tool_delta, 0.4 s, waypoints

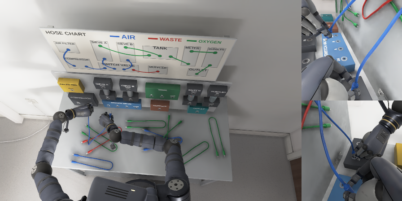R -263 1306 494, 18 62 76, -97 0 23, 2, tips 16 35 124, 16 58 126, 6 45 63, -10 43 56, -22 42 51. L -407 1340 570, 10 65 75, -99 0 14, 0, tips 18 -38 123, 16 -59 125, 7 -45 63, -10 -43 56, -22 -42 51. Base. Camera 1442, 0 91 42, 100 1 0

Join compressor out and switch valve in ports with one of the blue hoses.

R500501503500500500498t501515495i503484494m500500500r500500500l501500500 L490504511499499499500t501473488i506528486m500500500r500500500l500500500 B500500500
